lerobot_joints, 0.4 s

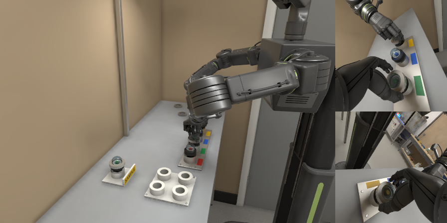R joints 70 63 -98 113 110 -59 -82, 353 -188 72, 0 0 -100, -48 88 0, 61, tips 13 2 104, 20 76 105, 5 75 105, -8 35 49, -19 34 44. L joints 84 30 -117 119 46 -36 42, 381 -14 73, -2 1 -100, -38 93 2, 61, tips 12 -2 104, 20 -76 105, 5 -75 105, -8 -34 54, -18 -33 49. Torso joints 806. Base. Camera 377 892 547, 13 -92 -37, -99 -14 1
{"right_j1.pos": 70.2, "right_j2.pos": 62.7, "right_j3.pos": -97.8, "right_j4.pos": 112.8, "right_j5.pos": 109.7, "right_j6.pos": -59.4, "right_j7.pos": -81.9, "right_grip.pos": 75, "right_thumb_x.pos": 13.2, "right_thumb_y.pos": 2.2, "right_thumb_z.pos": 104.3, "right_index_x.pos": 20.1, "right_index_y.pos": 75.7, "right_index_z.pos": 105.2, "right_middle_x.pos": 4.7, "right_middle_y.pos": 75.2, "right_middle_z.pos": 104.8, "right_ring_x.pos": -8.0, "right_ring_y.pos": 34.9, "right_ring_z.pos": 49.0, "right_little_x.pos": -18.5, "right_little_y.pos": 34.2, "right_little_z.pos": 44.3, "left_j1.pos": 84.4, "left_j2.pos": 30.4, "left_j3.pos": -117.0, "left_j4.pos": 118.5, "left_j5.pos": 45.7, "left_j6.pos": -36.0, "left_j7.pos": 41.8, "left_grip.pos": 75, "left_thumb_x.pos": 12.4, "left_thumb_y.pos": -2.0, "left_thumb_z.pos": 104.1, "left_index_x.pos": 19.7, "left_index_y.pos": -75.5, "left_index_z.pos": 105.4, "left_middle_x.pos": 5.2, "left_middle_y.pos": -75.4, "left_middle_z.pos": 105.2, "left_ring_x.pos": -7.8, "left_ring_y.pos": -33.9, "left_ring_z.pos": 53.8, "left_little_x.pos": -18.3, "left_little_y.pos": -33.1, "left_little_z.pos": 49.3, "t1.pos": 805.9, "forward.pos": 0.0, "left.pos": 0.0, "turn_left.pos": 0.0}

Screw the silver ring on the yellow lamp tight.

{"right_j1.pos": 78.5, "right_j2.pos": 51.6, "right_j3.pos": -106.4, "right_j4.pos": 105.8, "right_j5.pos": 113.4, "right_j6.pos": -75.3, "right_j7.pos": -107.2, "right_grip.pos": 74, "right_thumb_x.pos": 12.2, "right_thumb_y.pos": 3.3, "right_thumb_z.pos": 104.3, "right_index_x.pos": 20.1, "right_index_y.pos": 76.2, "right_index_z.pos": 105.2, "right_middle_x.pos": 4.7, "right_middle_y.pos": 75.4, "right_middle_z.pos": 104.8, "right_ring_x.pos": -8.0, "right_ring_y.pos": 33.6, "right_ring_z.pos": 54.2, "right_little_x.pos": -17.0, "right_little_y.pos": 31.9, "right_little_z.pos": 48.1, "left_j1.pos": 71.1, "left_j2.pos": 28.9, "left_j3.pos": -107.1, "left_j4.pos": 125.1, "left_j5.pos": 23.6, "left_j6.pos": -68.8, "left_j7.pos": 79.5, "left_grip.pos": 74, "left_thumb_x.pos": 12.2, "left_thumb_y.pos": -3.4, "left_thumb_z.pos": 105.0, "left_index_x.pos": 19.6, "left_index_y.pos": -75.3, "left_index_z.pos": 105.4, "left_middle_x.pos": 5.2, "left_middle_y.pos": -75.5, "left_middle_z.pos": 105.2, "left_ring_x.pos": -8.8, "left_ring_y.pos": -33.8, "left_ring_z.pos": 54.6, "left_little_x.pos": -18.1, "left_little_y.pos": -33.4, "left_little_z.pos": 48.7, "t1.pos": 805.7, "forward.pos": -0.1, "left.pos": 0.2, "turn_left.pos": 0.0}
